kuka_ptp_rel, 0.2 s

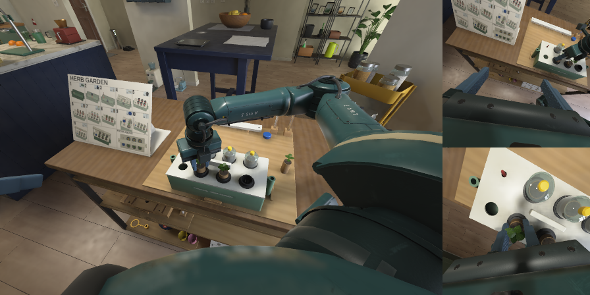R joints 81 52 -87 121 -107 87 81, 415 -190 133, 17 -2 -99, -19 -98 -1, 29. L joints 120 68 -104 131 -87 51 -158, 429 149 319, 50 -51 -70, -71 -71 1, 110. Torso joints 380. Base. Head -35 44. Camera 97 -48 533, 59 -42 -69, -58 -82 0

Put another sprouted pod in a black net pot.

R: PTP_REL {A1 -0.61, A2 -0.11, A3 -0.37, A4 -0.32, A5 -0.74, A6 -0.57, A7 -0.07}
R: GRIP(23.8)
L: PTP_REL {A1 -0.02, A2 -0.05, A3 -0.01, A4 -0.05, A5 0.00, A6 -0.02, A7 -0.01}
